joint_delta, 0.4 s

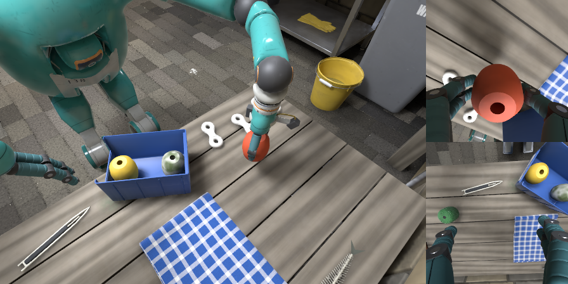R joints 120 80 -67 109 103 -97 -32, 504 -234 286, 0 0 -100, 0 100 0, 126, tips 0 -75 146, 12 74 147, -12 74 147. L joints 94 61 -52 84 -103 93 -20, 605 246 127, 1 0 -100, 46 -89 1, 66, tips 0 43 145, 12 -39 147, -12 -40 146. Torso joints 267. Camera 825 -92 666, -45 38 -81, 64 77 0

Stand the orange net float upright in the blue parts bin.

L554494521599547582617486t500490499i500508499m500507500
